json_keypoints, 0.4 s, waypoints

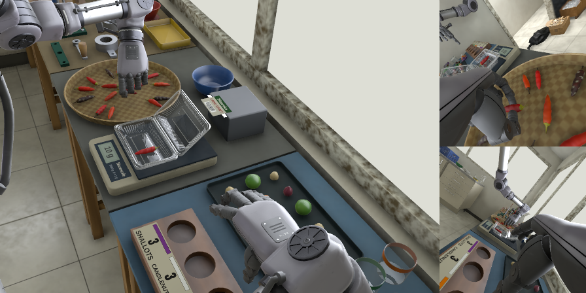R 351 -156 887, 0 50 -86, 0 86 50, 96, tips 15 -12 123, 26 105 124, 5 106 125, -16 106 122, -40 102 103. L 379 463 770, 0 0 -100, 35 94 0, 0, tips 15 -35 108, 22 -56 109, 5 -43 67, -11 -40 59, -27 -38 54. Base. Camera 108 -492 1432, 39 65 -65, 88 -47 6
{"right": {"points": [351.0, -216.7, 990.5, 351.0, -206.5, 857.7, 350.9, -106.2, 916.0], "thumb": [15.0, -12.1, 123.1], "index": [25.9, 105.4, 124.4], "middle": [5.0, 106.3, 125.3], "ring": [-16.1, 106.2, 121.7], "little": [-39.7, 102.0, 103.2]}, "left": {"points": [379.2, 462.8, 890.0, 382.8, 472.3, 770.0, 375.8, 453.5, 770.0], "thumb": [15.2, -34.6, 108.0], "index": [21.7, -56.2, 109.4], "middle": [5.0, -43.2, 67.2], "ring": [-11.5, -40.5, 59.0], "little": [-27.1, -37.5, 54.5]}, "base": [0.0, 0.0, 0.000]}

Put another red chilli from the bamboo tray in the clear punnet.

{"right": {"points": [351.0, -216.6, 990.6, 351.0, -206.3, 857.7, 350.9, -106.1, 916.0]}, "left": {"points": [375.0, 431.0, 919.8, 377.4, 440.8, 799.8, 372.8, 421.3, 799.8], "thumb": [16.4, -37.6, 106.8], "index": [21.7, -52.4, 107.4], "middle": [5.0, -44.2, 64.2], "ring": [-11.4, -41.3, 57.9], "little": [-27.1, -38.5, 53.1]}, "base": [0.0, 0.2, 0.000]}
